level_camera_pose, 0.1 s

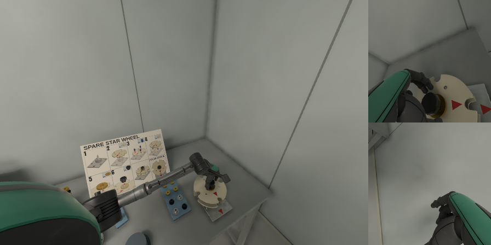R 597 355 -175, 37 93 0, 32 -13 94, 64, tips 15 -7 124, 15 101 125, 6 44 74, -10 41 66, -21 39 60. L 131 532 421, 1 100 -1, -62 0 -79, 56, tips 15 -11 124, 24 -82 125, 7 -82 125, -10 -41 66, -22 -39 59. Base. Head 28 25. Camera 1489, 0 43 90, 100 1 0
R649589206537593500532487594064t500500500i500500500m500500500r500500500l500500500 L533633355501600499438500421056t500500500i500500500m500500500r500500500l500500500 B500500500 E500500

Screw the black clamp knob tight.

Rt500499500r500500499 L533633355501600500484500401056m500501500r500501500
